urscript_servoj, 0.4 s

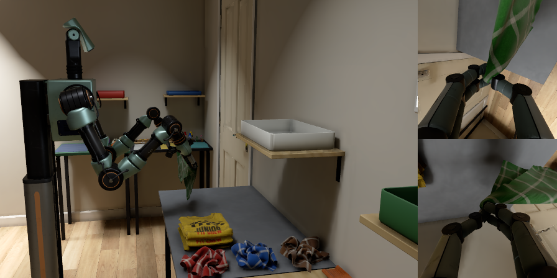R joints 16 -3 119 19 -104 -90, 541 -143 1006, 46 36 -81, -24 93 28, 0, tips 0 -6 146, 12 3 147, -12 6 147. L joints 12 -5 125 0 -101 4, 541 204 1006, 57 -8 -82, -82 -11 -56, 0, tips 0 4 145, 12 -4 148, -12 -2 145. Torso joints 749. Base. Camera 209 -1703 1413, 25 95 -18, 97 -25 1
servoj([0.2739, -0.0537, 2.0722, 0.3260, -1.8228, -1.5740]) # right
rq_move(255) # right
set_thumb([0.000, -0.006, 0.146]) # right
set_index([0.012, 0.003, 0.147]) # right
set_middle([-0.012, 0.006, 0.147]) # right
servoj([0.2044, -0.0901, 2.1743, -0.0007, -1.7649, 0.0756]) # left
rq_move(255) # left
set_thumb([0.000, 0.004, 0.145]) # left
set_index([0.012, -0.004, 0.148]) # left
set_middle([-0.012, -0.002, 0.145]) # left
set_torso([0.749])
set_base([0.000, 0.000, 0.0000])

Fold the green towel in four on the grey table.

servoj([0.2812, -0.0522, 2.0752, 0.3276, -1.8318, -1.5705]) # right
set_thumb([0.000, 0.008, 0.139]) # right
set_index([0.012, -0.007, 0.142]) # right
set_middle([-0.012, -0.004, 0.142]) # right
servoj([0.2119, -0.0911, 2.1771, -0.0026, -1.7749, 0.0750]) # left
rq_move(254) # left
set_thumb([0.000, -0.020, 0.129]) # left
set_index([0.012, 0.020, 0.134]) # left
set_middle([-0.012, 0.016, 0.136]) # left
set_torso([0.742])
